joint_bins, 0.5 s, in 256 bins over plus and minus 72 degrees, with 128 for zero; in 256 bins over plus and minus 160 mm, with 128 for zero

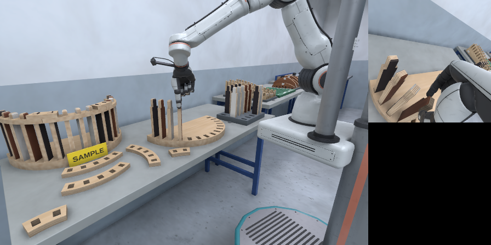R joints -57 24 97 -63 78 88, 486 405 194, 0 0 -100, 83 -55 0, 21, tips 22 37 176, 22 95 178, 10 64 93, -14 59 81, -32 58 74. Torso joints 531. Base. Camera -341 849 402, 83 -47 -31, -50 -87 -2

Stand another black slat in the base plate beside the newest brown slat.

128 125 126 128 133 122 45 128 129 128 128 128 128 127 127 135 128 127 132 129 127 134 128 128 128 128
